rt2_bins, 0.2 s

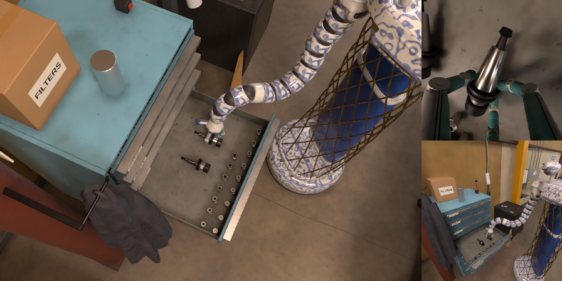R 757 -81 36, 22 14 -97, -76 -59 -26, 41, tips 0 -40 147, 9 14 143, -21 18 144. Camera 1083 645 2008, -15 -33 -93, -93 35 2

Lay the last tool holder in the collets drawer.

0 128 128 128 128 128 128 136 128 118 128 146 136 130 116 133 129
